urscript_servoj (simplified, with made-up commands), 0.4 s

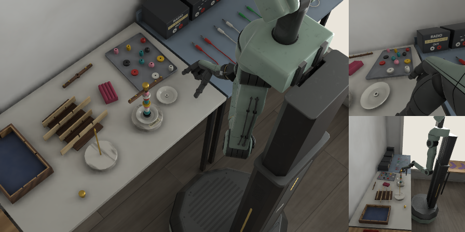R joints 54 -11 106 52 -80 -20, 435 -132 47, 26 63 -73, 93 -38 0, 76, tips 20 -9 149, 20 120 150, 8 53 90, -13 48 80. Torso joints 666. Base. Camera -325 785 1726, 35 -38 -85, -71 -70 2
servoj([0.9421, -0.1960, 1.8430, 0.9125, -1.3893, -0.3430])
rq_move(87)
set_thumb([0.020, -0.009, 0.149])
set_index([0.020, 0.120, 0.150])
set_middle([0.008, 0.053, 0.090])
set_ring([-0.013, 0.048, 0.080])
set_torso([0.666])
set_base([0.000, 0.000, 0.0000])

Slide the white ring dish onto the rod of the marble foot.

servoj([0.7635, -0.1891, 1.8441, 0.9081, -1.3525, -0.3070])
rq_move(88)
set_thumb([0.020, -0.009, 0.148])
set_base([0.000, 0.000, 0.0006])
